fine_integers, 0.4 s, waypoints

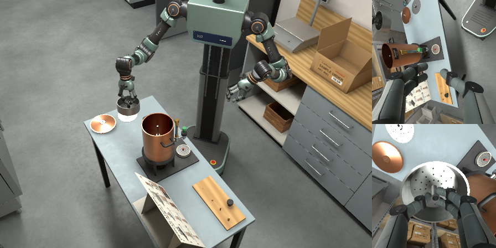R 530 -375 1117, 17 6 -98, 5 100 7, 7, tips 0 -13 145, 12 12 146, -12 11 147. L 418 193 1208, 22 -53 -82, -43 70 -57, 23, tips 0 21 145, 12 -20 147, -12 -20 146. Base. Camera 1727 290 2363, -66 -18 -73, -29 96 3
53045,-37466,111679,833,29684,964,736,0,-1301,14508,1152,1160,14589,-1151,1131,14707,41774,19319,120788,-7539,28237,-9121,2350,0,2072,14524,1151,-1982,14663,-1151,-1994,14621,0,0,0

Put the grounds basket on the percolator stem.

62904,-30552,119984,-514,28764,1145,0,0,-301,14054,1152,543,14325,-1152,233,14375,41713,19302,120809,-7530,28236,-9109,2369,0,2095,14530,1151,-2031,14660,-1152,-2005,14616,5,-4,1
